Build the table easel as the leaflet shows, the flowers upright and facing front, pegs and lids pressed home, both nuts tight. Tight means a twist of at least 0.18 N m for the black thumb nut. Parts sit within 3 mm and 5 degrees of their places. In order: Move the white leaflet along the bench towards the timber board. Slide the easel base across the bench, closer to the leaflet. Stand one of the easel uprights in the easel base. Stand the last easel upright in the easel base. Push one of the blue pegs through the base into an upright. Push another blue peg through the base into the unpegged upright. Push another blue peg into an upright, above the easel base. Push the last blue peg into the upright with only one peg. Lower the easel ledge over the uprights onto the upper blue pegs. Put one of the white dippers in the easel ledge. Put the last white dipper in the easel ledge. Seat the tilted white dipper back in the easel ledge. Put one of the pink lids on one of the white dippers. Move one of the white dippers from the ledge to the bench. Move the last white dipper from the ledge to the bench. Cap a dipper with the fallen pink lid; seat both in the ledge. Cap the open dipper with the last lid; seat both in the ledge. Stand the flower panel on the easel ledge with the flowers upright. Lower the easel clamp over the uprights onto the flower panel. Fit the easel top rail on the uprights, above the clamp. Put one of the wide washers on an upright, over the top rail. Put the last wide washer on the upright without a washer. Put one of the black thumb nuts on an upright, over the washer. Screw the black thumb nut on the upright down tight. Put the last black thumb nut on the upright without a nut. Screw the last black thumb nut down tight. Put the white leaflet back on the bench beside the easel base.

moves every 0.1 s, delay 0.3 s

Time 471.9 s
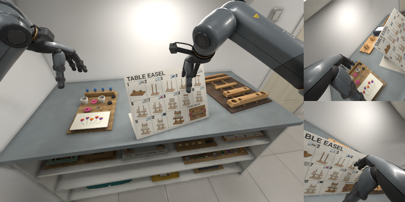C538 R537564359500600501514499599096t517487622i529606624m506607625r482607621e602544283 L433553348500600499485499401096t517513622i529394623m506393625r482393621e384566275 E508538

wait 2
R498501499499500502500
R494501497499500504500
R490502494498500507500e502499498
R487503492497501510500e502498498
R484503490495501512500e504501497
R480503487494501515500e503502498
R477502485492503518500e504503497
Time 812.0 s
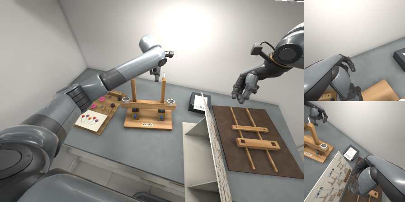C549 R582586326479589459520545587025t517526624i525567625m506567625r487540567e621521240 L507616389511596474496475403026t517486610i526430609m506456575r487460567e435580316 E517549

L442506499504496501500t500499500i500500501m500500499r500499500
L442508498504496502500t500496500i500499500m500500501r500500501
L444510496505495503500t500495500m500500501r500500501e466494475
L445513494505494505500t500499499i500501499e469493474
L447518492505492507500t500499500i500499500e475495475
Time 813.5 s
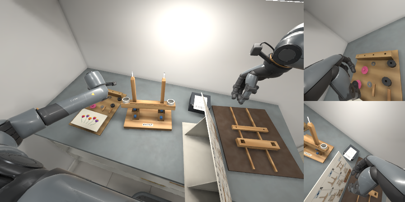C549 R582586326479589459520545587025t517526624i525567625m506567625r487540567e621521240 L419644380484598491550500414013t517474608i526433609m506456575r487460567e394583284 E517549

L485508496499495503500
L493503498499497502500
hold
hold
hold
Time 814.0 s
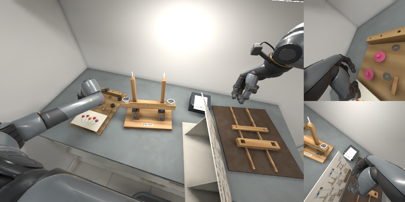C549 R582586326479589459520545587025t517526624i525567625m506567625r487540567e621521240 L402654374476595482567503426013t517474608i526433609m506456575r487460567e395585283 E517549

hold
hold
L501500501
hold
L500500500
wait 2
L501502501
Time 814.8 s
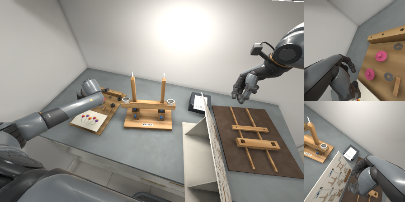C549 R582586326479589459520545587025t517526624i525567625m506567625r487540567e621521240 L402654374475595481568503427013t517474608i526433609m506456575r487460567e396585284 E517549

L502505503
L503510507
L504514509
L504516508501500500500
L503517506
L502515504
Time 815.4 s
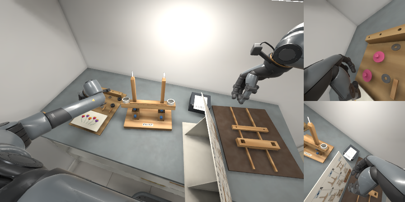C549 R582586326479589459520545587025t517526624i525567625m506567625r487540567e621521240 L403657377475595481568503427013t517474608i526433609m506456575r487460567e398587285 E517549

L501512501
L500509500
L499504500
L500502500
hold
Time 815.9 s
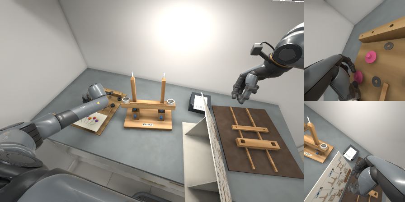C549 R582586326479589459520545587025t517526624i525567625m506567625r487540567e621521240 L404665379475595482568503427013t517474608i526433609m506456575r487460567e403591288 E517549

hold
L500501499
L499501499t500497500i500503500
Lt500495500i500505500
hold
Li500505500
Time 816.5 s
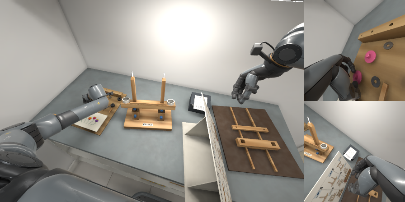C549 R582586326479589459520545587025t517526624i525567625m506567625r487540567e621521240 L404666379475595482568504427013t517474608i526433609m506456575r487460567e403591288 E517549

L500501500i500504500
Lt500499500i500504501
Lt500498500i500504501
Lt500497500i500504501
Lt500501500i500500501
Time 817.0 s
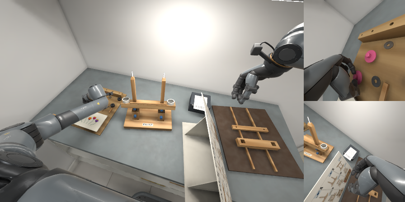C549 R582586326479589459520545587025t517526624i525567625m506567625r487540567e621521240 L404666379475595482568504427004t517469607i525440608m506456575r487460567e403591288 E517549

Lt500498499i500501499m500500499r500500499
Lt501495497i500504497m500500497r500500497
hold
Lt501495498i500505498m500500497r500500497
Lm500500497r500500497
Lm500500497r500500497
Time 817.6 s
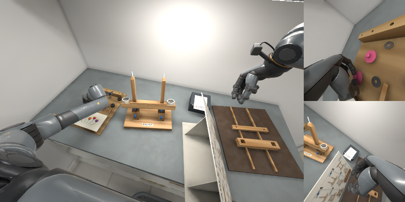C549 R582586326479589459520545587025t517526624i525567625m506567625r487540567e621521240 L404666379475595482568504427002t517468607i525443608m506456573r487460565e403591288 E517549

Lm500500497r500500497
Lm500500497r500500497
hold
L500499500m500500497r500499498
L500496500
L501489500500501499500t501496499i500504499m500500497r500499499
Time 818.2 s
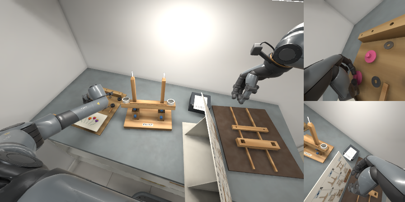C549 R582586326479589459520545587025t517526624i525567625m506567625r487540567e621521240 L404666379475595482568504427001t517468607i525443608m506456568r487460560e403591288 E517549

L504481502500502498500t501498499i500502499m500499499r500499499
L511473504500505495500t501498500m500499501r500499501
L520467507501508491500i500502499m500500503r500500502e488484499
L529464511501511487500e488483500
L537462513500514484500r500501502
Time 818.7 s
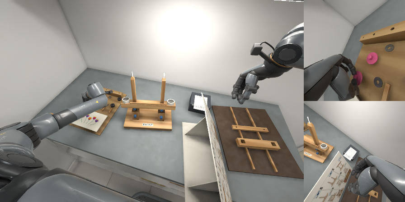C549 R582586326479589459520545587025t517526624i525567625m506567625r487540567e621521240 L405662379477596482567503426001t517468607i525443609m506456564r487458557e401590287 E517549

L541462512500515484500m500500501
L543463511500514486500
L545466510498514488500
L547469508497514490500
L549472506497512493500
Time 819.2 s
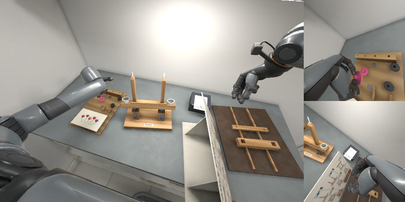C549 R582586326479589459520545587025t517526624i525567625m506567625r487540567e621521240 L422642385497599486548489413002t517468608i525443609m506456567r487459560e396582287 E517549

L551474505497511496500
L554477504497511498500e522497524
L556480503496510499500e526496526
L556484502496509501500t500497499
L557487500497509503500t500498499
